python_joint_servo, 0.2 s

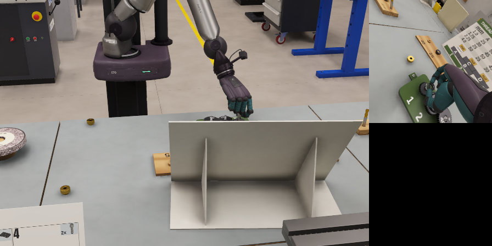R joints -72 39 -25 110 -31 -2 56, 400 385 51, 0 0 -100, 86 52 0, 8, tips 17 30 107, 18 62 108, 6 45 63, -10 43 56, -22 42 51. Torso joints 715. Base. Camera 1657 86 699, -88 8 -47, 9 100 0
arm.servo_j([-1.249, 0.684, -0.438, 1.928, -0.539, -0.026, 0.984])
arm.gripper.move(0.008)
arm.move_thumb(0.017, 0.030, 0.107)
arm.move_index(0.018, 0.062, 0.108)
arm.move_middle(0.006, 0.045, 0.063)
arm.move_ring(-0.010, 0.043, 0.056)
arm.move_little(-0.022, 0.042, 0.051)
torso.move(0.715)
base.move(0.000, 0.000, 0.000)

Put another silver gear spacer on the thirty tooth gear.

arm.servo_j([-1.264, 0.714, -0.457, 1.927, -0.526, -0.053, 0.990])
arm.gripper.move(0.000)
arm.move_thumb(0.017, 0.034, 0.104)
arm.move_index(0.019, 0.054, 0.104)
arm.move_ring(-0.010, 0.043, 0.055)
arm.move_little(-0.021, 0.042, 0.051)
